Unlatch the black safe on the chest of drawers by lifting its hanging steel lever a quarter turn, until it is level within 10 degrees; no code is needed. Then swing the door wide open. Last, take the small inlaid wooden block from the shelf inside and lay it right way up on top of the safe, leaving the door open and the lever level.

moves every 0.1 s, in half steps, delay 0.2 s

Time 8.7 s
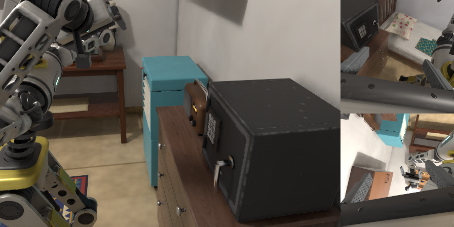C528 R460540417508547588410541486110e416566337 L439548498545552427413505450110e420576581

hold
R504502501
R518508499502504502500
R543520498505512505500
R569536496509518509500e529536494
R594554496512524512500
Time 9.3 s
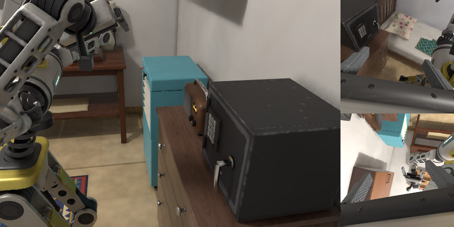C528 R462541417509546588409540488110e416566337 L439548498545552427413505450110e420576581

R612574493516530515500
R623592490516536515500
R627610489518540517500
R625626486520544515500e526600504 Le500500500
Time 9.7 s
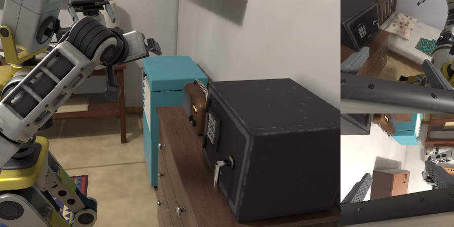C528 R483555416522539589406532510110e422575336 L439548498545552427413505450110e420576581

R616638485520544515500e511604508
R602648479520546513500e494608511
R580646480519544509500e483610518
R558638480517542507500e469600520
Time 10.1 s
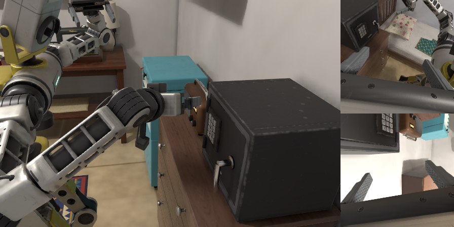C528 R508582414545531584411517541110e427595336 L439548498545552427413505450110e420576581

R535626481518538505500e458588522
R519612483516534502500e452576523
R506594485512530502500e452562523
R498576488510524500500
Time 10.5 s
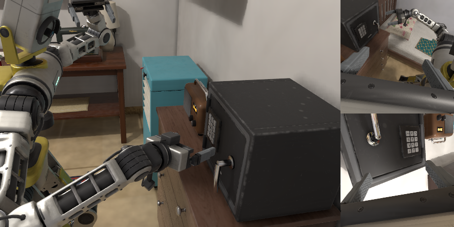C528 R519610410566523571426506567110e421616340 L439548498545552427413505450110e420576581

R494556489508518499500
R493538493504512501500
R496520497502506500500
R498508500
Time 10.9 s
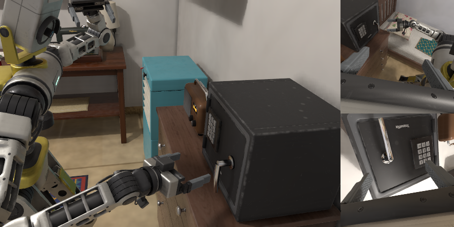C528 R519624407576518562437501578110e412628345 L439548498545552427413505450110e420576581

hold
hold
R507508505497502506460
R517516509492502513460
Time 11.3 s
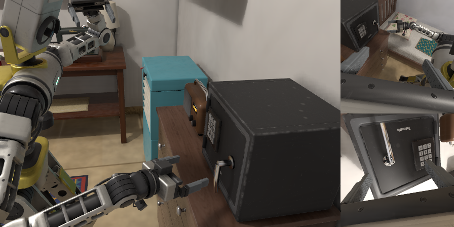C528 R518627407578517560439500579110e410629346 L439548498545552427413505450110e420576581

R528526512487504520460
R534532515482506526470
R538534516482508528500
R538536516482508528500
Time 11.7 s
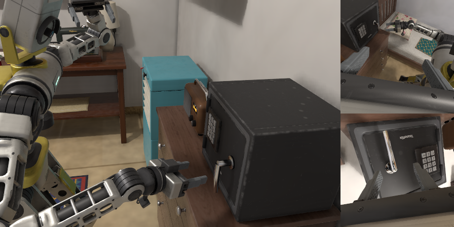C528 R523631409577530557441499581050e416627345 L439548498545552427413505450110e420576581

R536536516482508528500
R536536516482508528500
R538538518482506526500
R541540522485506522500
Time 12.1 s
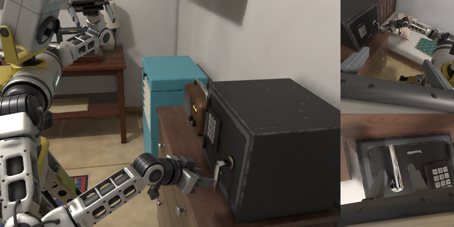C528 R531638412572552546446499584044e430628349 L439548498545552427413505450110e420576581

R537538522492504513500
R532532519497502506500
R522524513
R515514508500500500460
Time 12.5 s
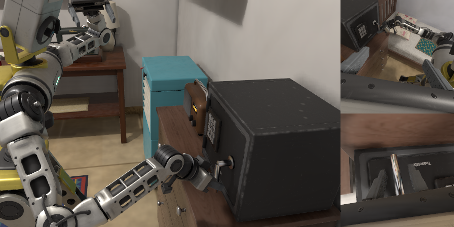C528 R538646416565565539449500586044e443630358 L439548498545552427413505450110e420576581

R506508503500500500460
R502502500500500500461
R499500504
hold
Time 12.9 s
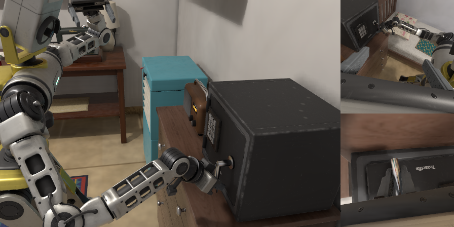C528 R542649418565566538450500586016e446632362 L439548497545552427413505450110e420576581

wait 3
R498500512510498501500
R497498518522498503500
R494496527533498507500
R493494535541498510500
R492492537545498511500
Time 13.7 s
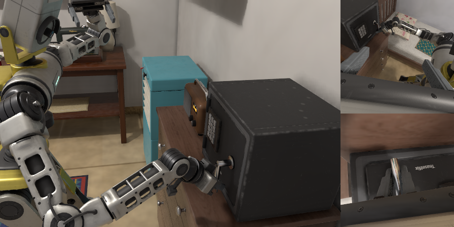C528 R542649418565565539450499586017e445632362 L439548497545552427413505450110e420576581

R492490537545500511500
R492488537545500511500
R493486535545498511500
R491482535545498511500
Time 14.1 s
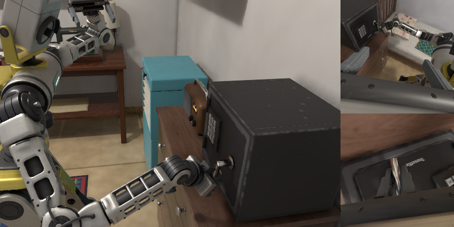C528 R541648423562556555450473583017e443635363 L439548497545552427413505450110e420576581

R491480533547498511500
R493478531547498511500
R494478529545498511500
R494476527545498511500
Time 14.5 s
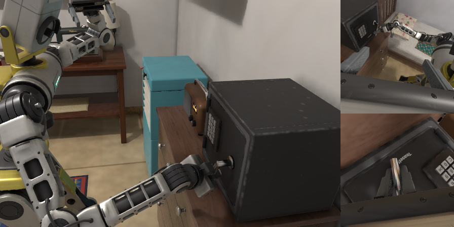C528 R540646429559543568453450572017e441639366 L439548497545552427413505450110e420576581

R494474527545498511500
R492472525547498511500
R492470523547496511500
R493470521545496511500
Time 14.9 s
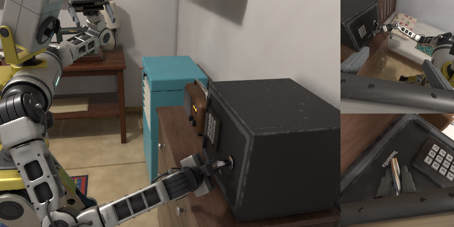C528 R539642433557527577456431557017e440643370 L439548497545552427413505450110e420576581

R495468519545496511500
R496466516547496511500
R496466514547496511500
R494464511547498511500
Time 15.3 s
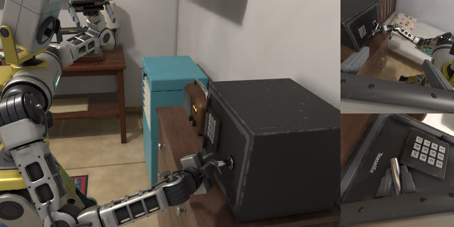C528 R538637436556509582460416536017e438647376 L439548497545552427413505450110e420576581

R495464509547498511500
R495462507545496509500
R495464503543496509500
R496468501537496508500
